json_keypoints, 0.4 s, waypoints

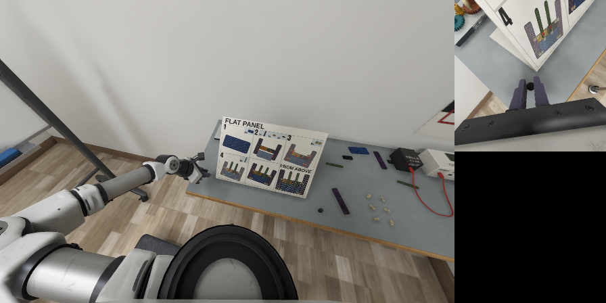R 652 98 61, 35 -49 -79, -81 -58 0, 15. Base. Camera 248 0 686, 65 0 -76, 0 -100 0
{"arm": {"points": [609.4, 157.3, 156.0, 666.2, 108.3, 60.7, 637.7, 88.0, 60.6]}, "base": [0.0, 0.0, 0.000]}

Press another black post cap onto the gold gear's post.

{"arm": {"points": [687.9, 204.1, 192.3, 734.6, 146.9, 97.2, 717.4, 136.4, 97.2]}, "base": [0.2, 0.0, 0.000]}
